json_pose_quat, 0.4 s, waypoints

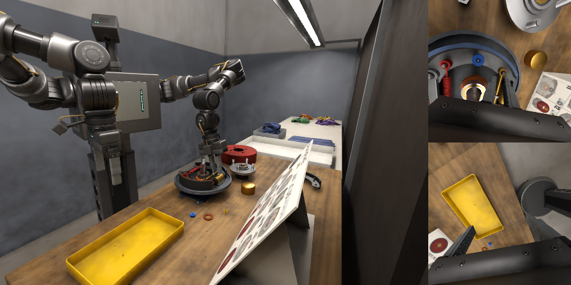R 477 -206 190, 0 0 -100, -100 0 0, 110. L 510 193 88, 22 5 -97, 95 22 23, 16. Base. Camera 1037 -368 425, -67 69 -27, 71 70 2
{"right": {"position": [0.477, -0.206, 0.190], "rotation": [0.001, -0.708, 0.706, 0.000], "gripper": 0.110}, "left": {"position": [0.510, 0.193, 0.088], "rotation": [0.072, 0.617, 0.778, 0.090], "gripper": 0.016}, "base": [0.000, 0.000, 0.000]}

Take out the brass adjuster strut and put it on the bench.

{"right": {"position": [0.476, -0.206, 0.190], "rotation": [0.003, -0.708, 0.706, 0.004]}, "left": {"position": [0.510, 0.193, 0.089], "rotation": [0.070, 0.617, 0.779, 0.087], "gripper": 0.000}}
